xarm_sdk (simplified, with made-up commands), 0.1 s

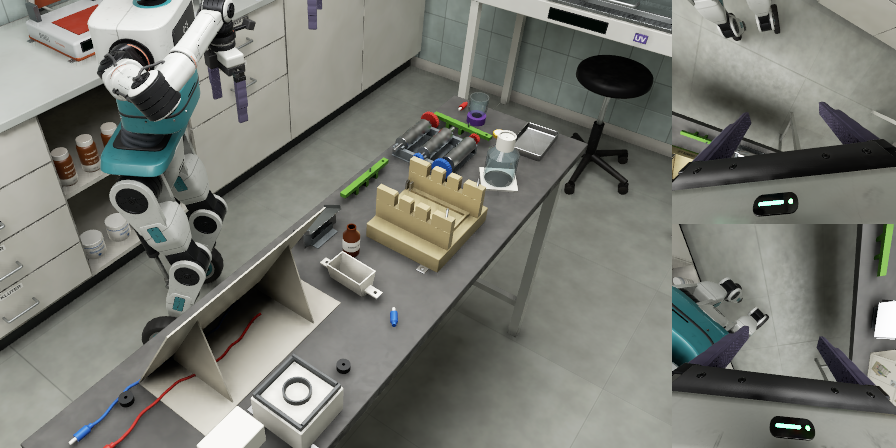R 300 -201 225, 0 0 -100, 64 -77 0, 128. L 480 199 299, 0 0 -100, 0 100 0, 128. Base. Camera 700 -1640 1122, -6 74 -66, 100 9 0
right.set_servo_cartesian([300.3, -200.6, 225.2, 180.0, -0.1, 40.1])
right.set_gripper_position(850)
left.set_servo_cartesian([479.9, 199.5, 298.9, -179.9, -0.2, 179.8])
left.set_gripper_position(850)
base.move(0.0, 0.0, 0.0)

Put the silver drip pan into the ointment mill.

right.set_servo_cartesian([300.3, -200.5, 225.3, 180.0, -0.1, 40.1])
left.set_servo_cartesian([479.9, 199.7, 298.8, -179.9, -0.2, 179.9])
base.move(6.9, 0.0, -0.5)
